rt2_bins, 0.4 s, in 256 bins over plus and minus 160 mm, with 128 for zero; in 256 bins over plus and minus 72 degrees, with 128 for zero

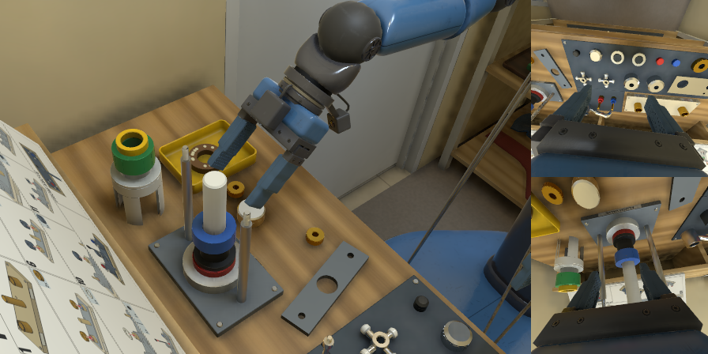R 639 -132 145, 71 7 -71, -10 100 0, 70. L 466 222 185, 28 0 -96, 0 100 0, 94. Base. Camera 916 297 703, -41 -54 -73, -84 54 6

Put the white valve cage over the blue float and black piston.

0 124 57 117 128 128 128 22 128 128 128 128 128 128 0 128 128 128
